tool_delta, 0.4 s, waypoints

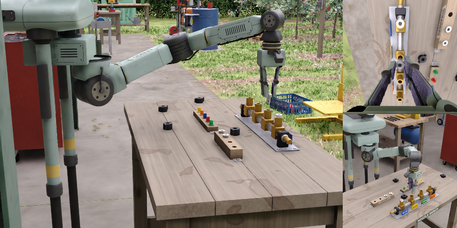R 341 356 1652, 0 100 0, -99 0 -17, 19. Base. Camera 518, 0 26 97, 100 1 0

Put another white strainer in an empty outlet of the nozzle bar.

R499500534500500500494 B500500500
